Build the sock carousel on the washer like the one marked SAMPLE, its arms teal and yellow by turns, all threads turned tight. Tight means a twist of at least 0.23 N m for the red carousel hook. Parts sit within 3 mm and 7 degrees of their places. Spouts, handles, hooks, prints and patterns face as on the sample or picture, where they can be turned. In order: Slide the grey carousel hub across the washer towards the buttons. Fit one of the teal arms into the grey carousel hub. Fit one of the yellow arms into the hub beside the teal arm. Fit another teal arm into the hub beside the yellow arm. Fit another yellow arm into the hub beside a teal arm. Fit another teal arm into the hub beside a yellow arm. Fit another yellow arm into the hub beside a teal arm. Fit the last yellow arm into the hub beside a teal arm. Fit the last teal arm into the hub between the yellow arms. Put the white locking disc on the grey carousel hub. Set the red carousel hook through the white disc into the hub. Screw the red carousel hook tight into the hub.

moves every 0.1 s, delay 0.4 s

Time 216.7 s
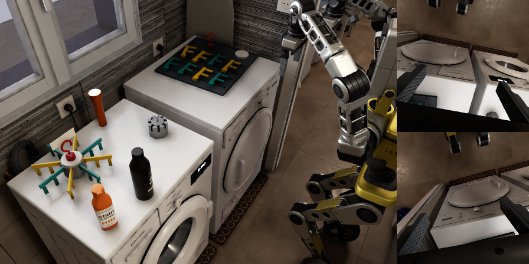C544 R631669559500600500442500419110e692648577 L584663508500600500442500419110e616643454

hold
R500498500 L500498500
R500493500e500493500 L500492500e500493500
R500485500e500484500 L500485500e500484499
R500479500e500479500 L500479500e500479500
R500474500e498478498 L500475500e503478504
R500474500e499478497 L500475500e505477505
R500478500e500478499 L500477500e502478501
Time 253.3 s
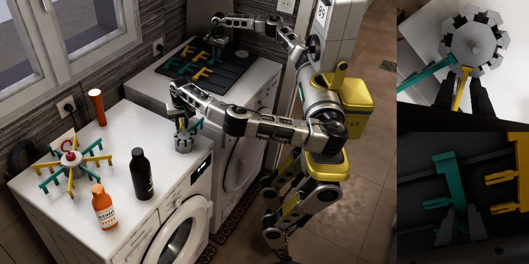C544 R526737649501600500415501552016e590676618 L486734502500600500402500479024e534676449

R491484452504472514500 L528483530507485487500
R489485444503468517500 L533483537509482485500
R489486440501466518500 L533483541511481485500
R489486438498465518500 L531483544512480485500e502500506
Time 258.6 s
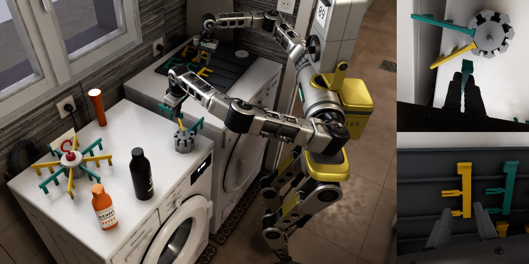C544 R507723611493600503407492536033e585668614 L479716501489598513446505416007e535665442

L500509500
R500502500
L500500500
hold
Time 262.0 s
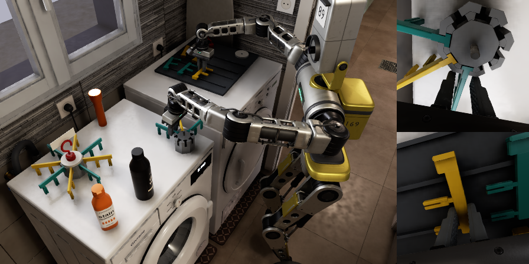C544 R506736615500600500414500551016e577672611 L476733497485598509446500416024e534673439

R495482452503466511500 L525484530518502485500
R494483445501462513500 L530483536521503483500
R494483441499460514500 L532482539523503482500
R495483440497460514500 L533481540523502481500e498515502
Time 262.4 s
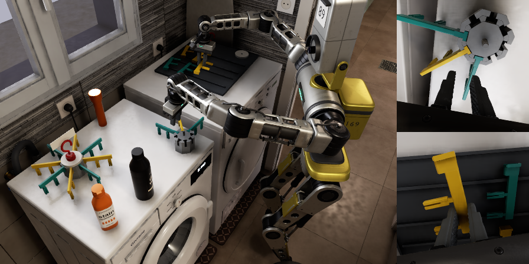C544 R505723607493600502405493532016e580667612 L480722502493598518445511417024e534668439

R496483439495460513500 L533480540523502481500e499516502
R497483440493461512500e495499497 L531479538523502482500e499519502
R498485446492465510500e491499495 L527481533521501483500
R498487455492471508500 L523485527517500486500
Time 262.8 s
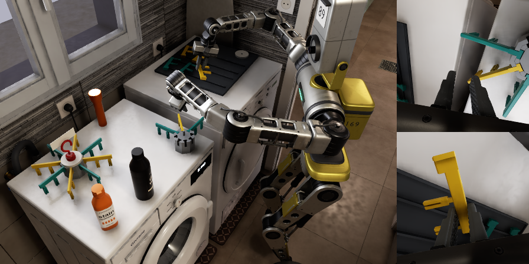C544 R503716583474596494407473476016e584666613 L493715517517586548450549429024e534673439

R498493466494478505500 L518491521512500491500
R498499478496486503500 L512497516508500495500
R498504488 L508501513504500497500
R498505495 L505503509
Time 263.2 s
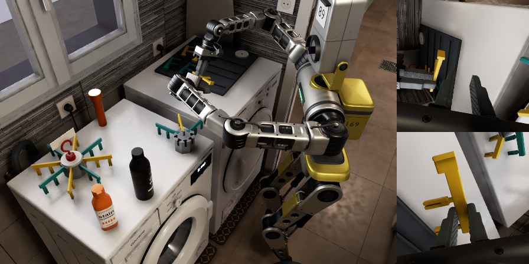C544 R502709559469590469437456436016e582666612 L505706532537560571466580450024e533681440

R499503498500500500500 L502503504
hold
hold
L500500500
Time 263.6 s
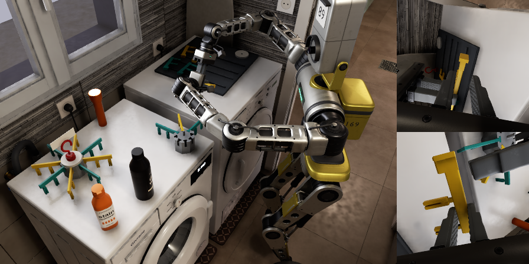C544 R501709550472587459451450429016e578667611 L510705539542550576472587459024e533686442

L501501501
L503503504500501500500
L505505507
L506506510
L505506509
